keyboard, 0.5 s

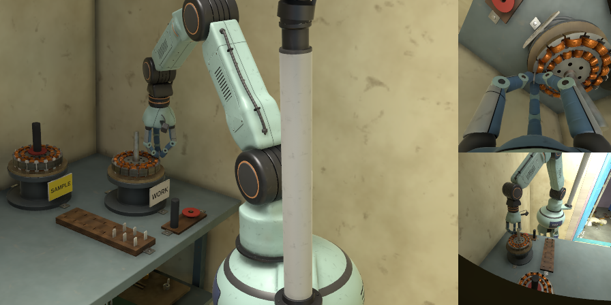R -158 648 1614, 2 100 6, -97 0 23, 4, tips 0 -10 146, 6 5 144, -10 6 147. Base. Camera 806, 3 37 93, 100 -7 0

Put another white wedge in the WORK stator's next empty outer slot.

> d8 r21 s7 i5 q19 j5 z15 thumb 0 -5 0 index 7 5 3 middle -3 2 0
